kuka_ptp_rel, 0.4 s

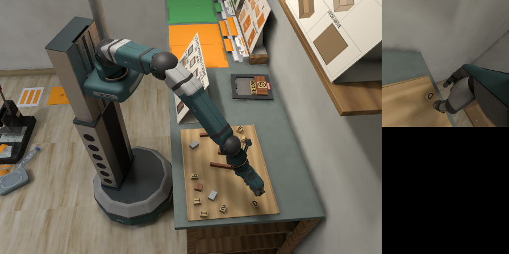R joints 26 66 62 14 15, 742 -304 135, 9 13 -99, 79 -61 -1, 25, tips 15 19 125, 15 74 125, 7 44 74. Torso joints 786. Base. Camera 641 -891 1172, -16 61 -77, 97 26 0

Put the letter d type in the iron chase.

PTP_REL {A1 0.18, A2 13.70, A3 -14.76, A4 0.04, A5 6.33}
GRIP(26.0)
